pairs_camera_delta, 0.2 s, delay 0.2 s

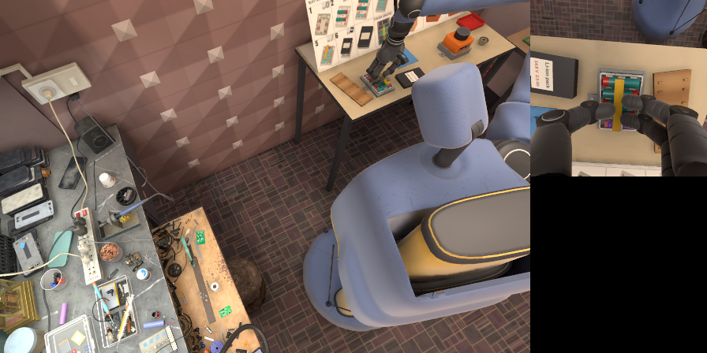R 495 -424 1320, 6 45 89, -89 42 -16, 7, tips 0 -16 158, 15 13 160, -15 13 160. Base. Camera 1849, -6 -47 -88

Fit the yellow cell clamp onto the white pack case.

position x=-1 y=+5 z=+7 rotation rx=-0.5 ry=-0.1 rz=+0.7 grip=-7 thumb thumb_x=+0 thumb_y=+5 thumb_z=-3 index index_x=+0 index_y=-5 index_z=-2 middle middle_x=+0 middle_y=-4 middle_z=-2
